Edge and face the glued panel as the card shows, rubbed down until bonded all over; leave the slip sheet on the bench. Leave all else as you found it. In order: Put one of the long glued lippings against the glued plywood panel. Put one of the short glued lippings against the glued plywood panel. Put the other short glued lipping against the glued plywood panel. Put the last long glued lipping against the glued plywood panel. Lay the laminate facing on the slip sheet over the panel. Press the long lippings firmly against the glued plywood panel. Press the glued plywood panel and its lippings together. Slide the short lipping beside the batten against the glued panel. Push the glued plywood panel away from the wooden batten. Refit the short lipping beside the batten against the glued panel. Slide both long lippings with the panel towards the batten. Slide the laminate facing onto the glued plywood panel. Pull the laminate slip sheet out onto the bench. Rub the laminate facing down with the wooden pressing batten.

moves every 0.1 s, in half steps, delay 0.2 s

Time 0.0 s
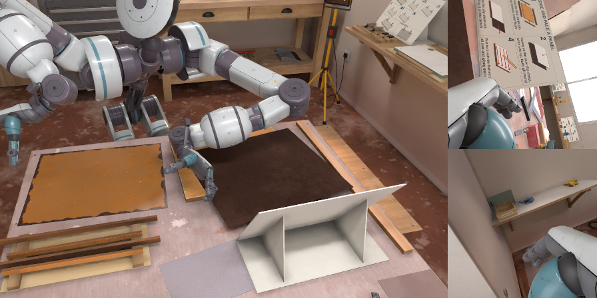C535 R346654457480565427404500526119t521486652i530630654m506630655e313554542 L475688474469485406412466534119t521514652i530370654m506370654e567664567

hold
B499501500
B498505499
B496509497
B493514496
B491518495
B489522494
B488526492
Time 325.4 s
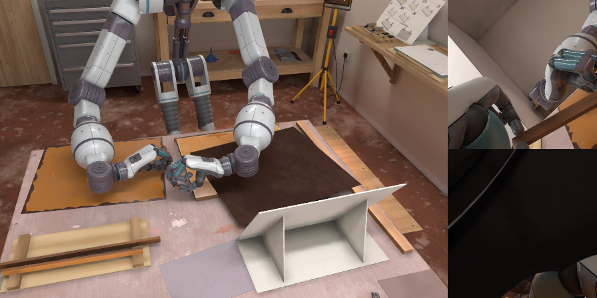C535 R451714532561564547562424522000t522543654i524573656m509555592e364681597 L462706489434569471571570504003t525460634i527428636m509444578e538658606

R500500500
Rt500503499i501492498
Rt501506497i502486496m500500497
Rt501510496i503483495m500499496
Rt501511496
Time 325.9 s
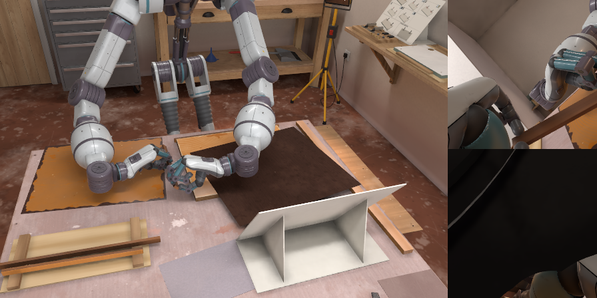C535 R451714532561564547562424522000t522545654i524571656m509555592e364681597 L462706489434569471571570504003t525460634i527428636m509444578e538658606

Ri502487495m500500496
R500500500m500500496
Rm500500496
Rm500500496
hold
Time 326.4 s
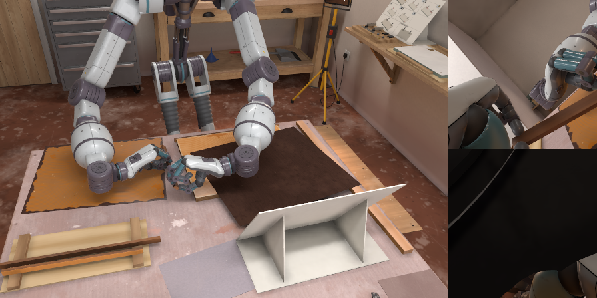C535 R451714532561564547562424522000t522545653i524570655m509554585e364681597 L462706489434569471571570504003t525460634i527428636m509444578e538658606

Ri502487496m500500496
hold
Rm500501497
hold
hold
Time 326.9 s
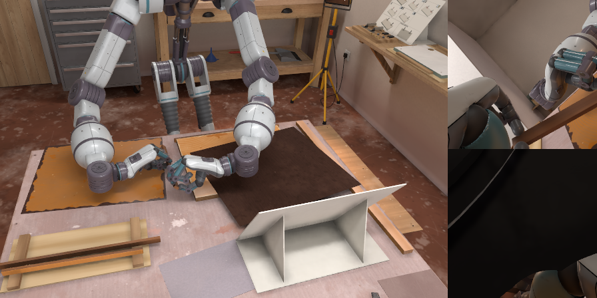C535 R451713532561564547562424522000t522545653i524570655m509555580e364681597 L462706489434569471571570504003t525460634i527428636m509444578e538658606

Lt500495498i501506497
Lt501500500i500501500
Lt500501500i500499500
Lt500501500
Lt500501500i500499500
Li500499500
Lt500505500i499494499m500500501
Lt500509500i499490499m500501507
Lt500510500i499489499m500502509
Lt499505499i499493500m500502509
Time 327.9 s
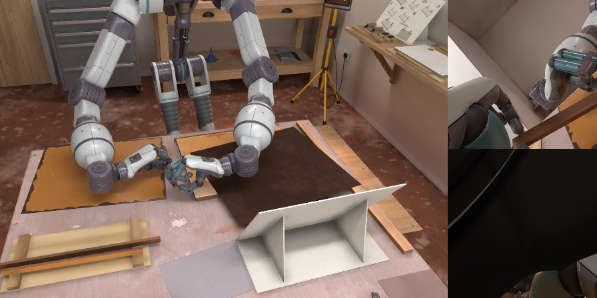C535 R451714532561564547562424522000t521545653i524569655m509555579e364681597 L462706489434569471571570504013t525466634i526421635m509445580e538658606

Lt499500499m500500507
Lm500499505
Lt500499500
Lm500500502
hold
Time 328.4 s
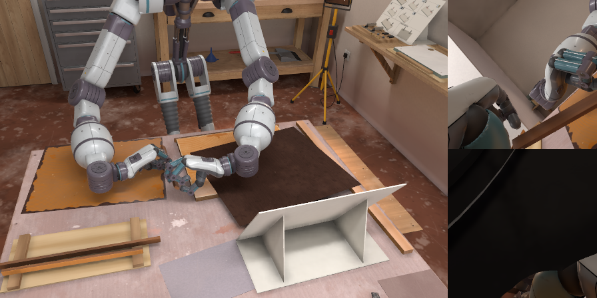C535 R451714532561564547562424522000t521545653i524569655m509555579e364681597 L462706489434569471571570504019t524470633i525414635m509446592e538658606

L503496501
L506492503
L511488503e522496504
L514486504
L514484504
L513484507502500499500
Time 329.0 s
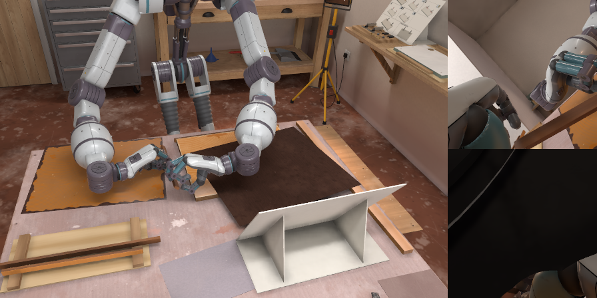C535 R451714532561564547562424522000t521545653i524569655m509555579e364681597 L464704489434569471572570504019t524470633i525414635m509446593e542657607

L518482508503500496500
R501498502 L524476510507498492500
R501494502 L533470514515494485500
R500490500 L538464520519490481500e584462514
R500486500 L542460523521490480500e587446510
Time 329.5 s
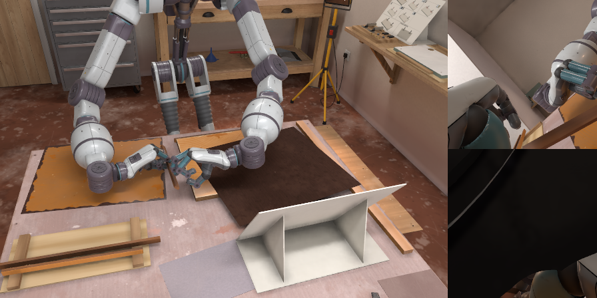C535 R451713532561563547562424522000t521545653i524569655m509555579e363681597 L470698492440575474576564510019t524470633i525414635m509446593e554655610

R500482500 L545464526523490479500
R500480500 L548470526522488477500
R499480498502502504500e485488497 L556482536518486479500
R497482495501504511500 L564496548512486484500
R493484488502508517500 L574508558508484489500e586468556
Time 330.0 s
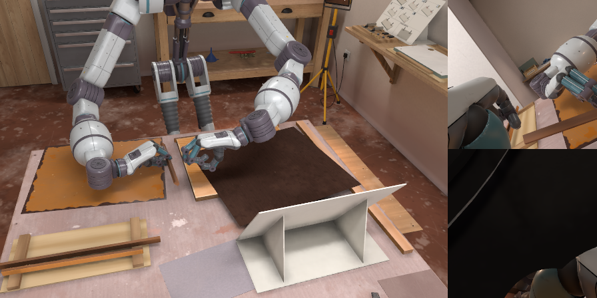C535 R451708532560564547563425521000t521545653i524569655m509555579e361679597 L483691500459590484585544530019t524470633i525414635m509446593e576639614

R493486483503510523500 L578520565505480493500e589472566
R494486480503512528500 L580522566504480491500e583472571
R490486478503514530500t502512496i502488496m500501499 L579524567504480491500e575472573
R490486478503514530500 L578524565502480492500e570466572
R490488478503514530500 L579526567502480492500e564462570
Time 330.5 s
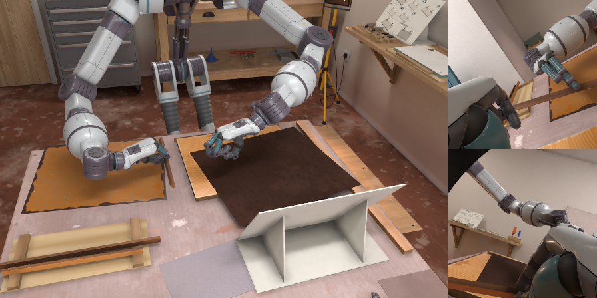C535 R449705528550574545578439514000t521545653i524569655m509555579e353672594 L503695515470594482582535546019t524470633i525414635m509446593e599631632

R490486478503514530500 L580524566504480491500e559458568
R491488480503514530500 L580524566504480491500e554458567
R493488479503514530500 L580526566504480491500e548456565
R492488477503514530500 L580526566504480491500e544456565
R492488477502514529500 L580524564504480491500e538462566
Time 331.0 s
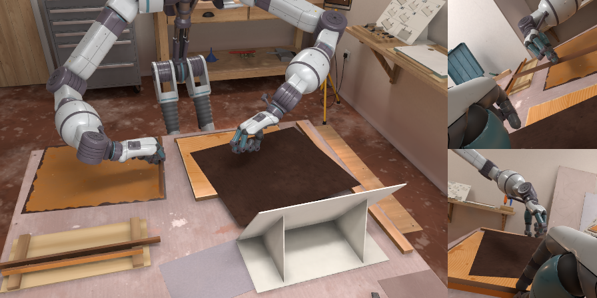C535 R446703521530586542594467500000t521545653i524569655m509556578e347664589 L527703535483596480573526564019t524470633i525414635m509446593e615620650

R492490481502512529500 L580526566504480491500e533476571
R494490485502510524500 L580524566504480491500
R496494488501506515500 L580524566503480489500
R499496494500504509500 L577524563503480489500
R499498498 L573524561502482492500
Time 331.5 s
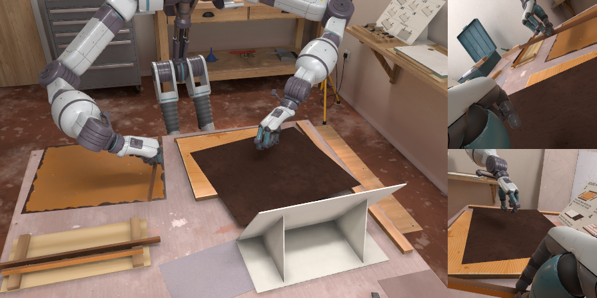C535 R443701516515590541599489490000t522545653i524569655m509556578e345657584 L548709551493598480562520576019t524470633i525414635m509446593e624615672

L563520550502484492500
L544514536502488495500
L523508517501494497500
L508504507
hold
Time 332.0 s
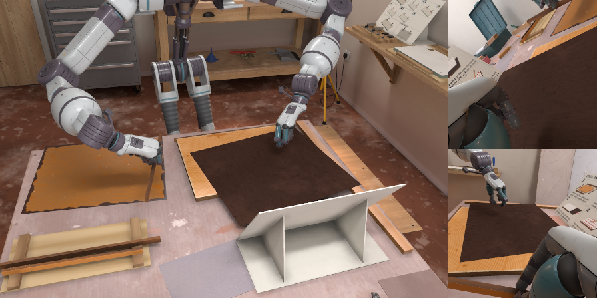C535 R443700516513590541599491489000t521545653i524569655m509556578e345656584 L564714564502598482552515584019t524470633i525414635m509446593e626617688

hold
hold
Lt505498501i500496502m499500502
Lt532482503i499478510m499501518
Lt554459494i501447507m497464555
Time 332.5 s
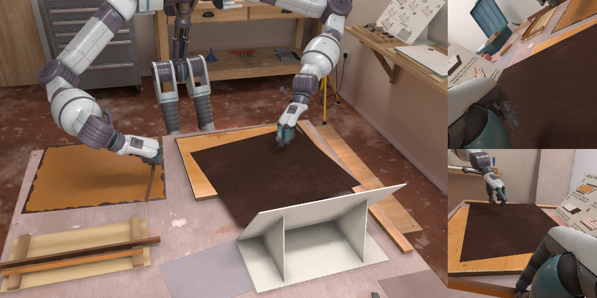C535 R443700516513590541599491489000t521545653i524569655m509556578e345656584 L565714565503598482552514585019t525470633i525413636m509446593e626617688

Lt555437477i508425489m497400553
Lt528428461i512439480m499375517
Lt495439461i510466481m501405483
Lt483462475i506489490
Lt487483489i503493492m500487489
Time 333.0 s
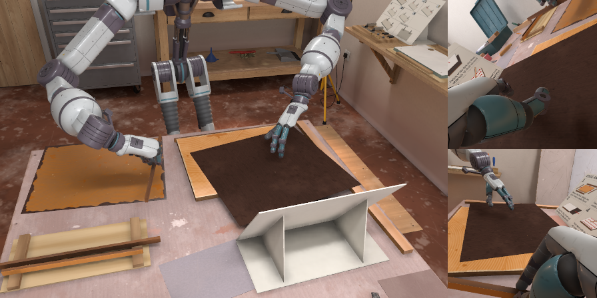C535 R443700516513590541599491489000t521545653i524569655m509556578e345656584 L565714565502598482552514585039t587389602i535330627m506327641e626617688

Lt494495497m500492491
Lt497500502i501496497
Lt496499501m500496496e496520509
Lt495498501e492534518
Lt499499499e491538521
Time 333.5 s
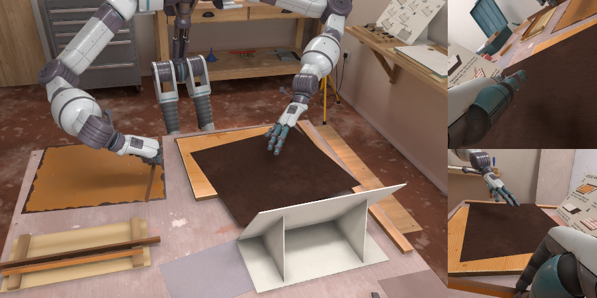C535 R443700516513590541599491489000t521545653i524569655m509556578e345656584 L565714565502598482551514585035t572372592i538322619m506310625e626619689

Le490538519
Lt499500500e490540519
Lt501500500e488540520
Lt501500500e487540518
Le484540517
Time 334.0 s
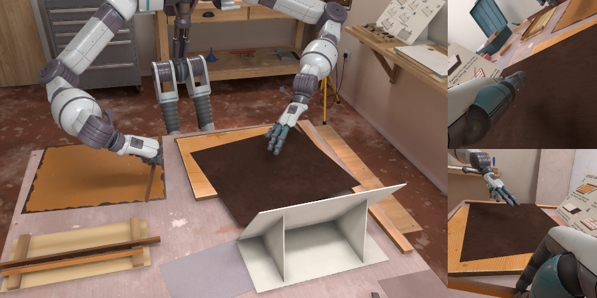C535 R443700516513590541599491489000t521545653i524569655m509556578e345656584 L565714565502598482552514585035t572372592i538323620m506310626e623629694

R500500500 L500500500e484542517
Le482542517
Lt501500500e480544518
Lt500500501e479544516
Lt501500500e476546515
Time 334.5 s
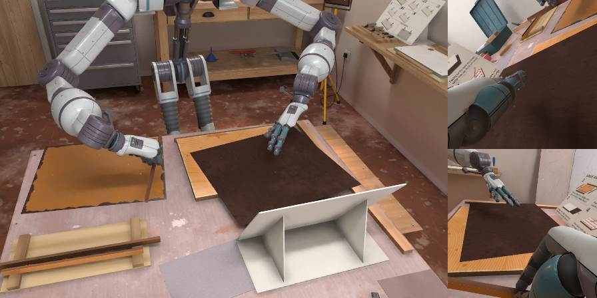C535 R443700516513590541599491489000t521545653i524569655m509556578e345656584 L565714565502598482551514585035t574372592i538323620m506310626e619640699

Lt501500500e474548514
Lt500500499e473548512
Lt501500500e471550513
Lt498499500e467552511
Le464552510
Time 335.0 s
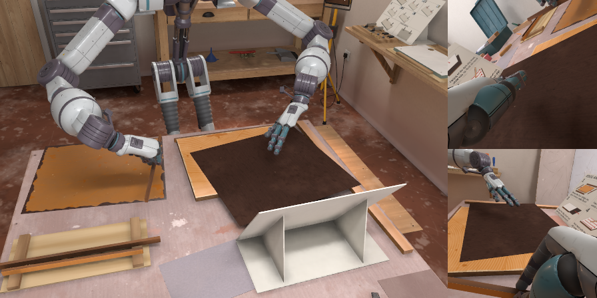C535 R443700516513590541599491489000t521545653i524569655m509556578e345656584 L565714565502598482551514585036t575373591i538323620m506310626e612653703

Le459554508
Rt503513496 L499500498t500500501e456554507
L499500498501500497500t499500500e454556504
Le450558504
Lt497499500e447558503
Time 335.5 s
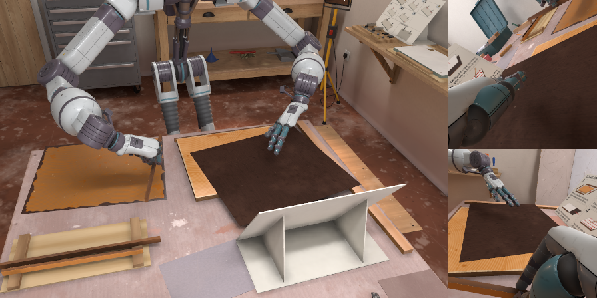C535 R443700516513590541599491489000t522545653i524569655m509556578e345656584 L565714565502598482552514585036t575373592i538323620m506310626e601668706

Lt498499500e444556501
Le440556498
Lt501500500e441550495
L500500500t499500500e461532496
Lt499500500
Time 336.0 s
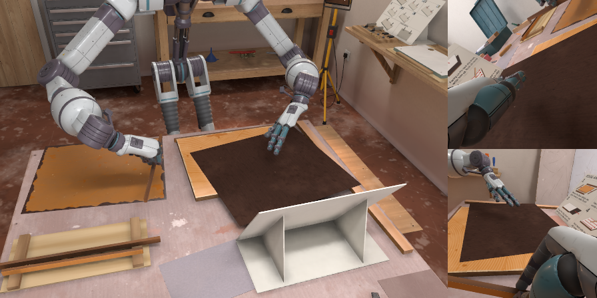C535 R443700516513590541599491489000t522545653i524569655m509556578e345656584 L565714565502598482552514585035t574372592i538323620m506310626e585682706

Lt501500500
Lt497499500i500499498
Lt499500500i500500499
Lt498500500
R496500493500504500500 L500510500
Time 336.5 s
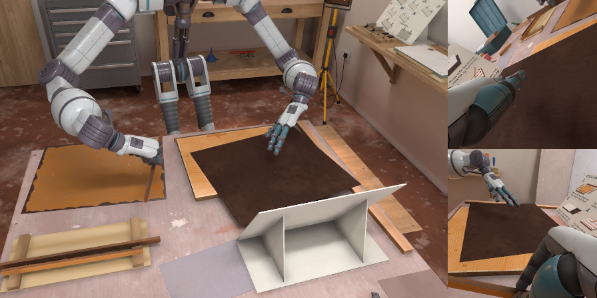C535 R443700516513590541599491489000t522545653i524569655m509556578e345656584 L565714565503598482552514585035t573372592i538322619m506310626e584684705

R491498487500512500500 L500522500
R484496474501522502500 L499534498
R477496465502532504500 L499540498
R470496457501540502500 L500540500
R468494453501544502500 L500532500
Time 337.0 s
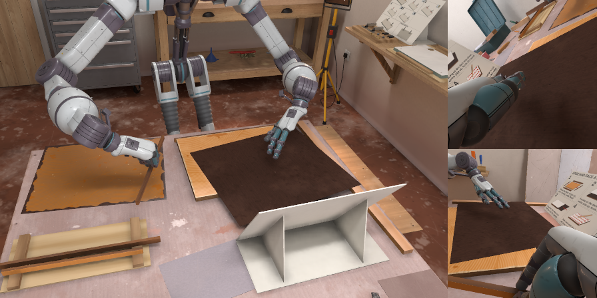C535 R440700511518590540596493474000t522545653i524569655m509556578e342655585 L565721565503598483552513585035t572372591i538323619m506310626e582685706

R468492453501544502500 L502528499
R470494452501544502500 L500528500
R470496452501544502500 L500528500
R470494452499546503500 L500528500
R468494453500546504500 L501526502
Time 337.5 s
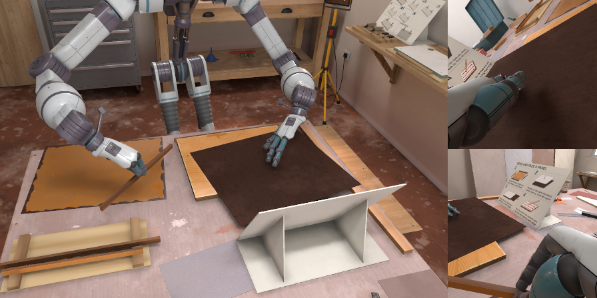C535 R432698496532590531575496434000t522545653i524569655m509556578e335651590 L565730564503598482552514585035t572372591i538323619m506310626e580687707

R468494453502544504500 L499524503
R470492452501544502500 L500520500i500500501
R471496454499544503500 L500518500m500502502
R473496458498544505500 L498514501
R478498462497544504500 Li500502502m500504505
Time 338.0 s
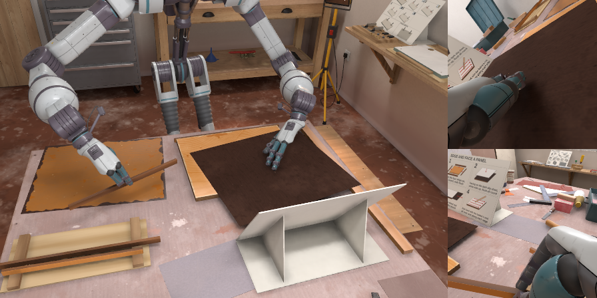C535 R424696483540590518542499409000t522545653i524569655m509556578e329646593 L565734565502598480551516584038t572372591i538320616m506307622e579687708

R491502482493544504500 Lm501505506
R500506504488542507500 Lm501506507
R512508523481540508500 L500508500i500505506m501507508
R521510534477538508500
R526514540478538510500 Li500506506m501507508
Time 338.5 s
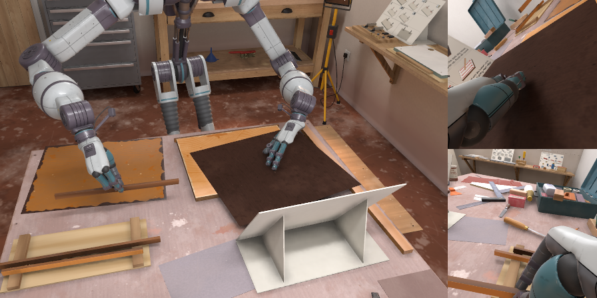C535 R422697481539592497509493401000t522545653i524569655m509556578e326647599 L565734564501598479551517584038t572372591i537320617m506308623e578687708

R526514540478538510500 Li501505506m502507508
R526514540477538508500 Li501505506m502508509
R526514540477540508500 Li501505506
R525514539478540510500 Li500506506
R526514540478538510500 Lm501508509
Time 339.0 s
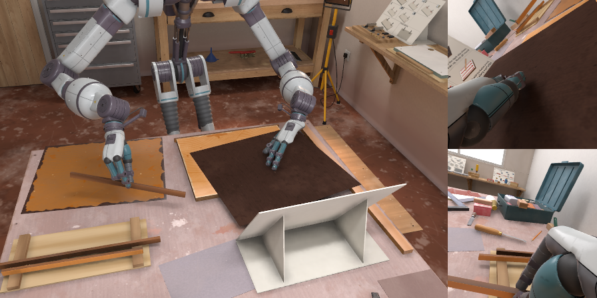C535 R428700491525590463472470409000t522545653i524569655m509556578e338673615 L564734564501598479551518584036t572372591i538322618m506309624e578688708

R528514540478538510500 Li500505506
R530516539478540510500e598574543 Li500506507
R530514539478540510500
R530514539478540510500 Lm502508509
R532514539483538507500
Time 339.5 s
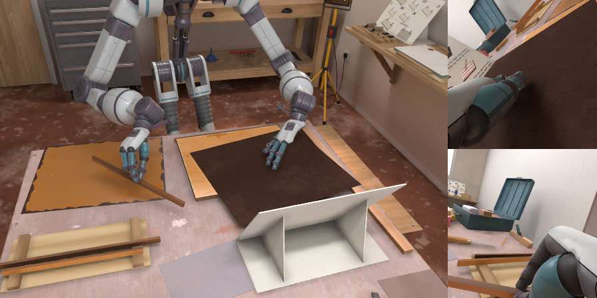C535 R434703501502581441445451432000t522545653i524569655m509556578e362694629 L564733564501598479551518584035t572372591i538323619m506310625e578688708

R534514543490536498500
R537512548498536488500e596534526
R538512554505534479500
R538510554509532475500 Li500505506
R539510556511532474500 Lm501508508
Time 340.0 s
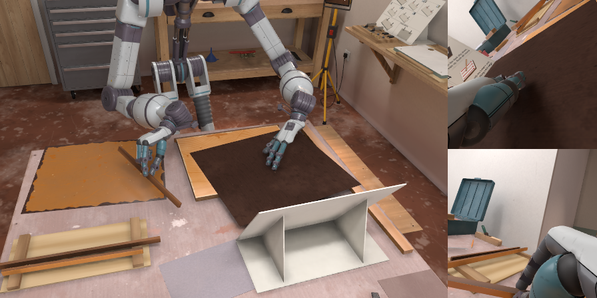C535 R442706513491579440422457455000t522545653i524569655m509556578e388705638 L564733564501598479551518584035t572372591i538323620m506310626e578687708

R542510557512532471500
R541510555514530470500e593512530 Li500505505
R539510556514530470500e588508528 Li500504504
R537510557513530473500e587504531
R534514550512528476500e563500521 Li500505505
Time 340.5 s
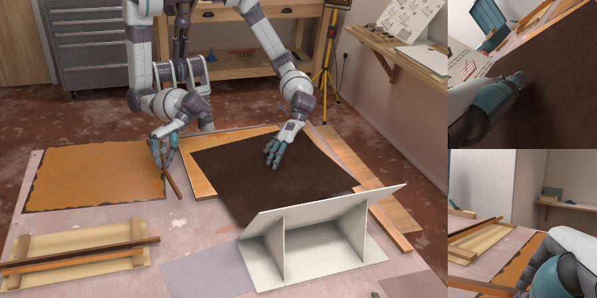C535 R452709529499587450404485476000t522545653i524569655m509556578e412709647 L564733564501598479551518584035t572372591i538323619m506310625e578688708

R529518541511524478500e532498505
R519526526508516485500e511500503
R509534513
R506536506504502498500
R503534501
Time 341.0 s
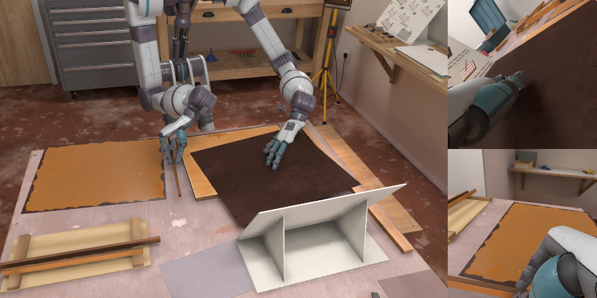C535 R457715537504589455401500490000t522545653i524569655m509556578e420709651 L564733564501598479551518584035t572372591i538323619m506310625e578688708

R502528499 Lm502508509
R500518500
R500508500
R502504499
R502502499
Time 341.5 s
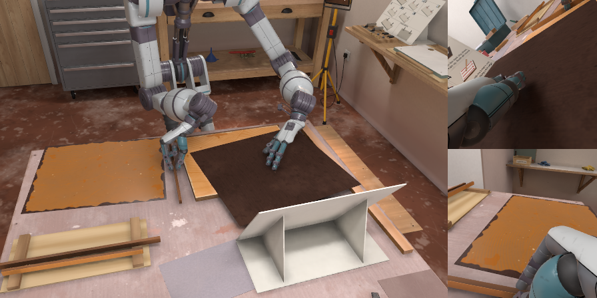C535 R457721537504590456400500490000t522545653i524569655m509556578e420709654 L564733564501598478551518584035t572372591i538323619m506310626e578688709

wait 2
Lm501509508
hold
R504502498
Li499504505m501509509
R502500499 Lm501510510
hold
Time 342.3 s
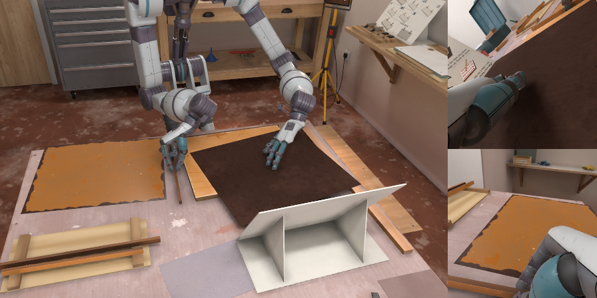C535 R457721537504590456400500490000t522545653i524569655m509556578e421709654 L564733564501598479551518584035t572372591i537323620m506311625e578688708

hold
R504500498500502500500e492500489 Li500504505m502510511
R508500498500506500500e492500481
R511500499500508500500e505500484
R513502502500508500500 L502514504509500495500m502508509
R510502506500506500500 Li500505505
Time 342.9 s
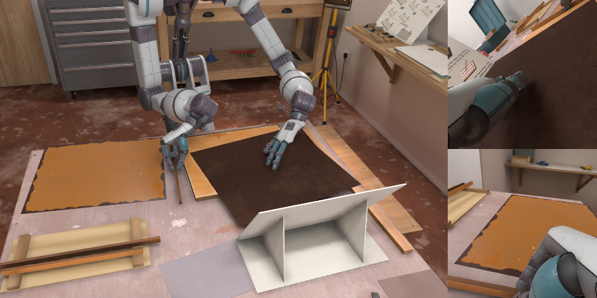C535 R458721537503589455400500493000t522545653i524569655m509556578e420709651 L564733564501598478551518584035t572372591i537323620m506311626e578688709

R504502507
R498502510 Li500504505
R497502511 Li500503503m501508508
R498500508 Li500502502
R500500504 L501514502i500504504
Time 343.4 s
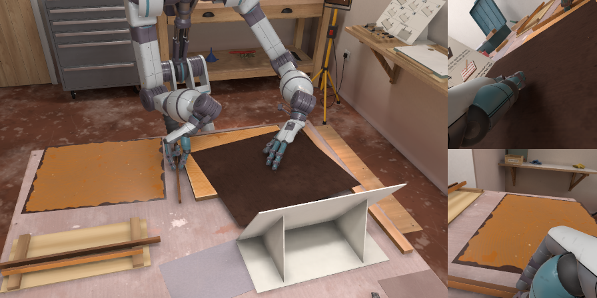C535 R459721539502589455400500496000t522545653i524569655m509556578e422709653 L565733564501598478551518584035t572372591i538323620m506311626e578688709

Rt501513496i502489496 Li500502502
hold
Li500501501
R500500500 Li500501500m501506506
Li500501500
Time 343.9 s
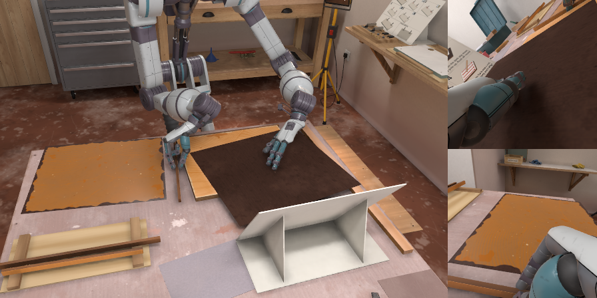C535 R459721540502589455400500496000t522545653i525569655m509556578e421709653 L564733564501597478551519584034t572372591i537324621m506312627e578688709

R500504500 Li501501499
R500506500 Li501501498m501506506
R500506500 Li501499497m502505506
R501506502 Li501499497
R501508502 Li501501499
R500510500 Li500504502m501507508
